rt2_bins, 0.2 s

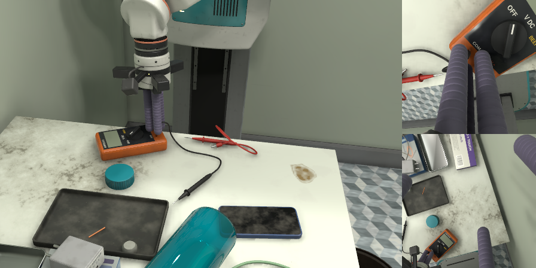R 664 -338 408, 57 -9 -81, 35 -87 35, 116. L 497 -65 49, 15 8 -99, -6 -99 -9, 11. Camera 1273 95 579, -82 -7 -57, -12 99 5

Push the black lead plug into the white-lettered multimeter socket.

0 128 128 128 128 128 128 0 127 128 127 132 119 127 255
